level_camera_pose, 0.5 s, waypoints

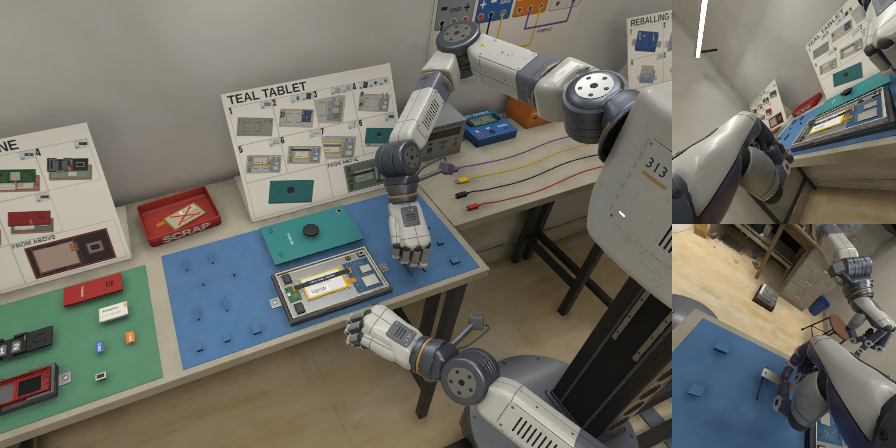R 163 748 665, 0 100 0, 22 0 -97, 0, tips 17 35 105, 19 54 107, 7 44 70, -10 41 62, -21 40 56. L 39 718 471, -52 77 37, 62 64 -44, 0, tips 21 -44 80, 18 -46 124, 6 -43 74, -10 -41 66, -22 -39 60. Base. Camera 772, 0 69 72, 100 0 0
R541687416500600500522500403000t500500500i500500500m500500500r500500500l500500500 L510679368448577537562564456000t500500500i500500500m500500500r500500500l500500500 B500500500

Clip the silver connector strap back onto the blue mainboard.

R536683415500600500505500400000t501503500i501497499m500501496r500501497l500501497 Lt500500499i500498501
